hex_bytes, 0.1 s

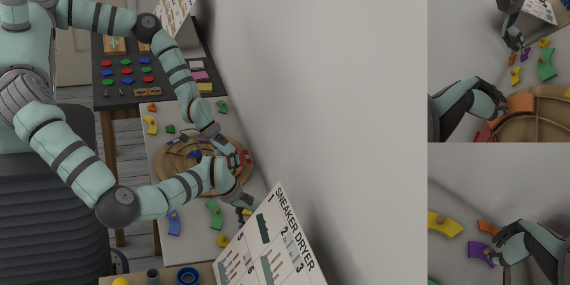R 121 1007 969, 0 100 0, 99 0 -15, 18, tips 13 24 104, 20 55 105, 6 55 106. L 68 1008 1183, 12 98 -14, -84 18 51, 5, tips 12 -31 105, 20 -49 105, 5 -48 105. Base. Camera 1051, 2 61 79, 100 -3 0

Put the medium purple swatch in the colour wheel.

8077FB841800800800D5280A83180C8007BF8008007BF8007F980C814800800800FFF800800800800800800800800800800800800
